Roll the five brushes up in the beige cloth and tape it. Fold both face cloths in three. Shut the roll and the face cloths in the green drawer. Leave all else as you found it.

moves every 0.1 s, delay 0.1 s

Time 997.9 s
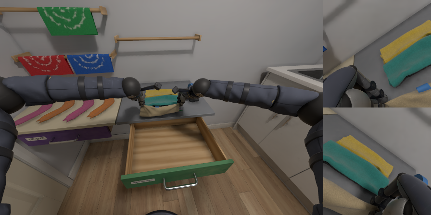C539 R528595377489599513485486598000t515539625i524549625m506547625r490541560l479540554e604543301 L473590370504599516520515403000t514457625i525450626m505452626r490457556l478458551e403533303 E500539

R501494491501500500500 L501495491501500501500
R502495489502500501500 L501496488501500500500
R502497486 L501497486502500500500
R502499485501500500500 L502499485
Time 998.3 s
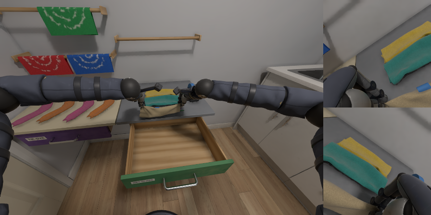C539 R529593372488598515485483598000t515539625i524549625m506547625r490541560l479540554e607542298 L474588365504598518519517403000t514457625i525450626m505452626r490457556l478458551e402532302 E500539

R502499484501500500500 L502500485501500500500
R502500484502500500500 L502500484501500500500
R502500484 L502500484501500501500e500495498
R502500484501500500500 L503500484501500501500
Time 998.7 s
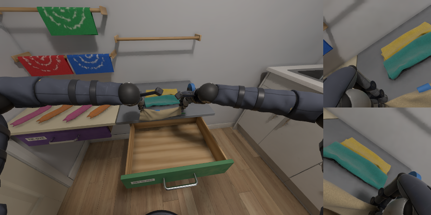C539 R530593366488598517486481597000t515539625i524549625m506547625r490541560l479540554e611543295 L475588359503598520519519404000t514457625i525450626m505452626r490457556l478458551e401531301 E500539

R502501485501500500500e508499493 L503501484502500500500
R502504486501500500500e507501494 L502504486502500500500
R502506487502500501500e507504494 L501507487
R502509488e506506495 L501509488501500501500
